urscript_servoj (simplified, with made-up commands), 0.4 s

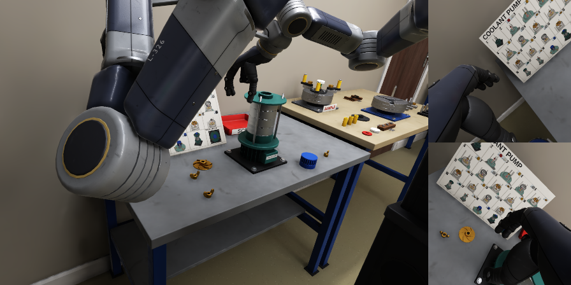R joints 17 61 -87 109 29 -90 70, 419 34 287, -1 1 -100, 96 27 -1, 59, tips 15 10 125, 24 84 126, 6 84 126, -10 40 66, -22 39 59. L joints 92 41 -67 127 47 -94 8, 383 330 336, 0 0 -100, -100 0 0, 96, tips 15 12 123, 21 -106 124, 4 -106 125, -13 -107 122, -28 -104 102. Torso joints 708. Base. Camera -222 424 491, 80 -40 -43, -41 -91 8
right: servoj([0.2936, 1.0698, -1.5104, 1.9110, 0.5021, -1.5628, 1.2180])
right: rq_move(99)
right: set_thumb([0.015, 0.010, 0.125])
right: set_index([0.024, 0.084, 0.126])
right: set_middle([0.006, 0.084, 0.126])
right: set_ring([-0.010, 0.040, 0.066])
right: set_little([-0.022, 0.039, 0.059])
left: servoj([1.6048, 0.7165, -1.1717, 2.2195, 0.8262, -1.6471, 0.1374])
left: rq_move(0)
left: set_thumb([0.015, 0.012, 0.123])
left: set_index([0.021, -0.106, 0.124])
left: set_middle([0.004, -0.106, 0.125])
left: set_ring([-0.013, -0.107, 0.122])
left: set_little([-0.028, -0.104, 0.102])
set_torso([0.708])
set_base([0.000, 0.000, 0.0000])

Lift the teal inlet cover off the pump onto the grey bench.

right: servoj([0.5760, 1.1003, -1.4971, 1.9056, 0.5959, -1.4445, 1.0222])
right: set_ring([-0.010, 0.040, 0.067])
right: set_little([-0.021, 0.039, 0.059])
left: servoj([1.6068, 0.7143, -1.1743, 2.2191, 0.8237, -1.6458, 0.1355])
